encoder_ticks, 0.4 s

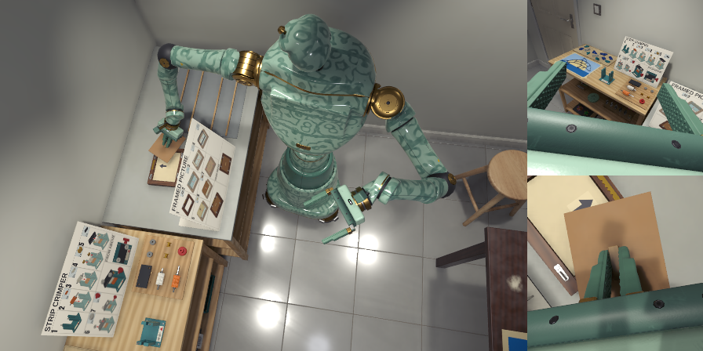R joints -15 89 -54 89 -25 -22 -46, 228 -643 78, 46 -29 -84, -24 -95 20, 11. L joints 61 52 -32 123 -124 58 -8, 494 137 609, 67 -72 -19, -74 -65 -14, 110. Torso joints 480. Base. Camera 740 141 1659, -30 -17 -94, -32 94 -7
1879,3056,1429,3057,1758,1794,1525,11,2739,2634,1684,3453,632,2713,1954,110,480,0,0,2048

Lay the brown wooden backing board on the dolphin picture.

1989,2927,1565,2833,1517,2246,1207,0,2738,2635,1685,3453,632,2712,1954,110,480,0,0,2048
